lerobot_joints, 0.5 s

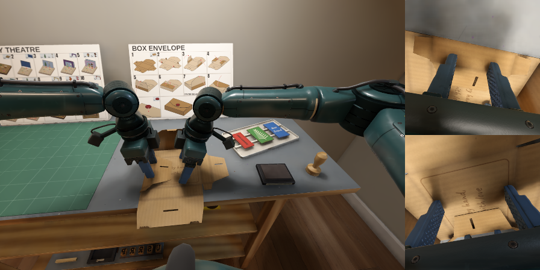R joints 95 25 -95 102 98 -67 -14, 428 14 16, 0 33 -94, -100 1 0, 80. L joints 109 35 -109 107 105 -73 -23, 429 103 24, 0 -10 -100, 100 -2 1, 41. Torso joints 253. Base. Head -6 38. Camera 113 -9 373, 78 -8 -61, -10 -99 0
{"right_j1.pos": 94.9, "right_j2.pos": 25.0, "right_j3.pos": -95.3, "right_j4.pos": 101.7, "right_j5.pos": 98.5, "right_j6.pos": -67.0, "right_j7.pos": -14.2, "right_grip.pos": 73, "left_j1.pos": 109.0, "left_j2.pos": 34.7, "left_j3.pos": -109.0, "left_j4.pos": 106.9, "left_j5.pos": 104.9, "left_j6.pos": -73.0, "left_j7.pos": -23.4, "left_grip.pos": 37, "t1.pos": 252.5, "forward.pos": 0.0, "left.pos": 0.0, "turn_left.pos": 0.0, "pan.pos": -6.0, "tilt.pos": 38.0}

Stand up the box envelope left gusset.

{"right_j1.pos": 94.4, "right_j2.pos": 24.7, "right_j3.pos": -95.9, "right_j4.pos": 101.6, "right_j5.pos": 97.8, "right_j6.pos": -66.6, "right_j7.pos": -14.2, "right_grip.pos": 72, "left_j1.pos": 108.5, "left_j2.pos": 34.4, "left_j3.pos": -109.5, "left_j4.pos": 107.0, "left_j5.pos": 104.1, "left_j6.pos": -72.1, "left_j7.pos": -23.0, "left_grip.pos": 37, "t1.pos": 251.5, "forward.pos": 0.1, "left.pos": 0.1, "turn_left.pos": 0.0, "pan.pos": -6.0, "tilt.pos": 38.0}
